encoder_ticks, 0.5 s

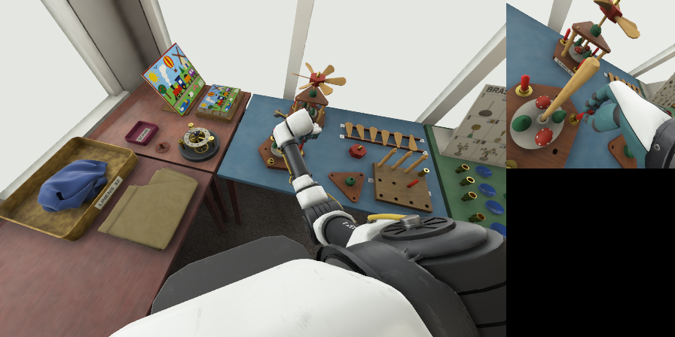R joints 20 12 80 -21 -78 55, 517 -407 105, 1 -3 -100, 54 -84 3, 2, tips 16 38 124, 24 52 125, 6 57 125, -10 43 56, -22 42 51. Torso joints 442. Base. Camera 59 -27 732, 52 -18 -83, -32 -95 0
2279,2181,2956,1807,1161,2679,2,16,38,124,24,52,125,6,57,125,-10,43,56,-22,42,51,442,0,0,2048

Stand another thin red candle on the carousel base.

2272,2182,2933,1811,1188,2692,0,18,56,117,22,45,122,5,43,118,-10,43,56,-22,42,51,442,0,0,2048
